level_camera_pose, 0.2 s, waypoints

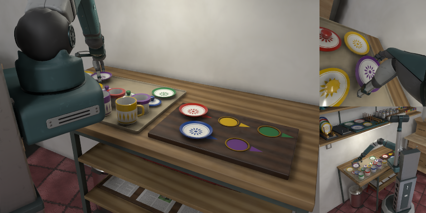R -294 449 1269, 6 100 5, -14 -4 99, 96, tips 16 -14 122, 22 105 123, 3 105 123. Base. Camera 484, 0 44 90, 100 0 0
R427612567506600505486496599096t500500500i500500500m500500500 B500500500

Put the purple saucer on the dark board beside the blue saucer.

R427610567506600505487496599088t500511502i500495502m500494501
